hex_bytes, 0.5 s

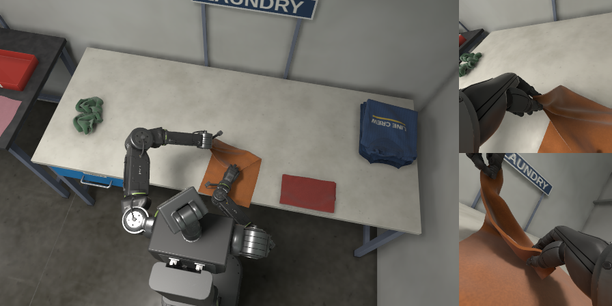R 43 1634 745, 12 72 68, 49 -64 59, 2, tips 13 31 106, 18 47 107, 3 45 106, -11 39 103, -24 41 92. L -70 1529 824, 33 94 0, 60 -21 -78, 0, tips 12 -36 105, 23 -42 106, 3 -38 104, -10 -38 102, -23 -40 92. Base. Camera 2467, 2 89 45, 100 -2 0

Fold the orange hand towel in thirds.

7A091A7868DA82066CFE582391F77D7EE76C7BE8067BC7D7800800800800800800800800800800800800FFF800800800800800800800800800800800800800800800800800800
